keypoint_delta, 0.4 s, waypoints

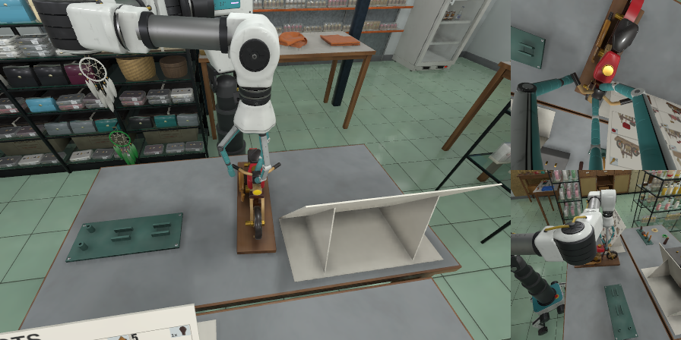R -2 405 406, -1 100 1, 100 1 -3, 45, tips 0 -54 199, 14 6 201, -15 8 201. Base. Camera 1411, 0 69 72, 100 0 0

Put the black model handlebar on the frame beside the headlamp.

R500503501515501499485501500t500500500i479497493m523497493 B500500500
